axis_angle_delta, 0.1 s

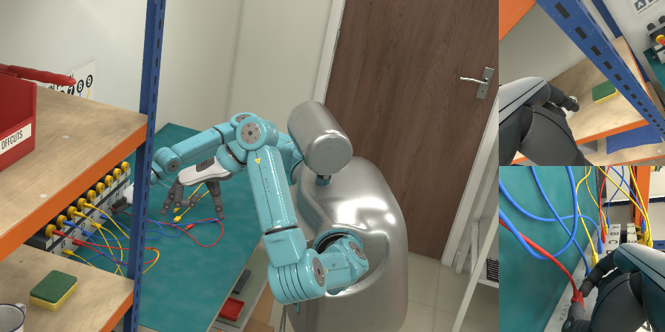R 665 -311 818, 62 -18 -76, 35 93 7, 4, tips 19 33 107, 19 59 109, 6 45 63. L 475 299 1210, 0 0 -100, -100 0 0, 72, tips 15 12 123, 16 -105 124, 6 -44 74. Base. Camera 565 1471 1938, -14 -88 -46, -99 9 14

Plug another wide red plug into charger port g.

right position: 0.2 -0.1 -0.1; rotation: -1.00 0.01 0.03 0.1; gripper: 0.0; thumb: 0.2 2.0 -1.2; index: 0.4 -1.9 -1.3; middle: 0.0 0.0 0.0
left position: 0.0 0.0 0.0; gripper: 7.2; thumb: 0.0 0.0 0.0; index: 0.0 0.0 0.0; middle: 0.0 0.0 0.0
base: 0.0 0.0 0.0
